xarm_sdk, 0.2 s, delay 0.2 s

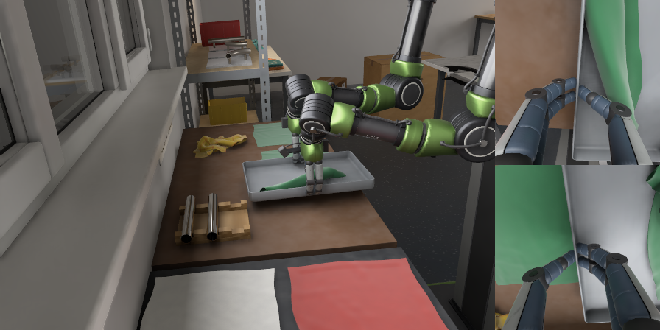R 473 -163 855, 0 0 -100, -1 100 0, 0, tips 0 -9 144, 12 5 146, -12 6 146. L 473 52 854, 0 -1 -100, 0 -100 1, 0, tips 0 7 144, 12 -8 147, -12 -7 146. Base. Camera 670 1073 1370, -3 -92 -39, -100 6 -7
right.set_servo_cartesian([472.6, -163.4, 854.7, 179.8, -0.1, -179.6])
right.set_gripper_position(0)
right.move_thumb(0.0, -8.6, 144.3)
right.move_index(11.5, 5.2, 146.1)
right.move_middle(-11.5, 5.8, 146.0)
left.set_servo_cartesian([472.6, 51.7, 854.0, 179.7, -0.2, 0.0])
left.set_gripper_position(0)
left.move_thumb(0.0, 6.7, 143.6)
left.move_index(11.5, -8.0, 146.6)
left.move_middle(-11.5, -7.2, 146.1)
base.move(0.0, 0.0, 0.0)

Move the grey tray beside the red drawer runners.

right.set_servo_cartesian([472.4, -163.3, 855.1, 179.8, 0.0, -179.6])
right.move_thumb(0.0, 11.3, 133.4)
right.move_index(11.5, -11.5, 138.1)
right.move_middle(-11.5, -10.3, 137.6)
left.set_servo_cartesian([472.6, 51.4, 855.1, 179.6, -0.3, 0.1])
left.set_gripper_position(3)
left.move_thumb(0.0, -13.2, 131.7)
left.move_index(11.5, 6.6, 140.2)
left.move_middle(-11.5, 8.9, 138.2)
base.move(0.0, 18.1, 0.0)
